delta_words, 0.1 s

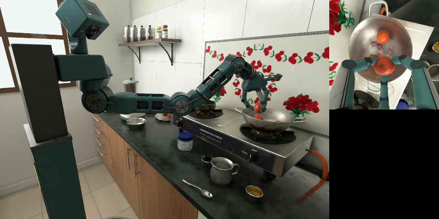R 425 219 733, 39 92 2, -85 36 -39, 41, tips 0 -29 152, 25 15 152, -25 14 152. Base. Camera 503, 0 30 95, 100 0 0

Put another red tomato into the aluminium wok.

R right 9 down 27 near 3 tipaway 1 cw 3 tipleft 5 close 15t500508497i486492494m513492494 B500500500
